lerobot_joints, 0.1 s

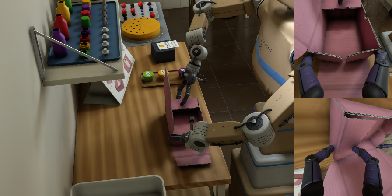R joints 72 34 -93 108 -43 -33 50, 439 -94 75, 43 41 -80, -18 91 37, 48, tips 0 -32 146, 0 33 147. L joints 58 32 -77 64 -50 28 116, 434 109 40, -1 -81 -59, -100 2 0, 126, tips 0 85 139, 0 -81 141. Torso joints 528. Base. Camera 660 1454 1237, -4 -81 -59, -99 9 -6
{"right_j1.pos": 71.6, "right_j2.pos": 34.2, "right_j3.pos": -93.1, "right_j4.pos": 108.3, "right_j5.pos": -43.3, "right_j6.pos": -33.2, "right_j7.pos": 50.1, "right_grip.pos": 38, "right_thumb_x.pos": 0.0, "right_thumb_y.pos": -31.6, "right_thumb_z.pos": 145.9, "right_index_x.pos": 0.0, "right_index_y.pos": 32.7, "right_index_z.pos": 146.6, "left_j1.pos": 58.4, "left_j2.pos": 32.0, "left_j3.pos": -77.2, "left_j4.pos": 64.2, "left_j5.pos": -49.9, "left_j6.pos": 27.7, "left_j7.pos": 115.9, "left_grip.pos": 100, "left_thumb_x.pos": 0.0, "left_thumb_y.pos": 84.5, "left_thumb_z.pos": 139.0, "left_index_x.pos": 0.0, "left_index_y.pos": -80.9, "left_index_z.pos": 140.9, "t1.pos": 527.9, "forward.pos": 0.0, "left.pos": 0.0, "turn_left.pos": 0.0}

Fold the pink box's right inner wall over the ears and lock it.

{"right_j1.pos": 72.6, "right_j2.pos": 25.4, "right_j3.pos": -94.8, "right_j4.pos": 105.7, "right_j5.pos": -53.4, "right_j6.pos": -44.1, "right_j7.pos": 60.3, "right_grip.pos": 37, "right_thumb_x.pos": 0.0, "right_thumb_y.pos": -30.1, "right_thumb_z.pos": 145.9, "right_index_x.pos": 0.0, "right_index_y.pos": 30.9, "right_index_z.pos": 146.8, "left_j1.pos": 58.4, "left_j2.pos": 31.9, "left_j3.pos": -77.2, "left_j4.pos": 64.1, "left_j5.pos": -49.8, "left_j6.pos": 27.7, "left_j7.pos": 115.9, "left_grip.pos": 100, "left_thumb_x.pos": 0.0, "left_thumb_y.pos": 81.2, "left_thumb_z.pos": 140.8, "left_index_x.pos": 0.0, "left_index_y.pos": -74.5, "left_index_z.pos": 143.7, "t1.pos": 527.8, "forward.pos": 0.0, "left.pos": 0.0, "turn_left.pos": 0.0}
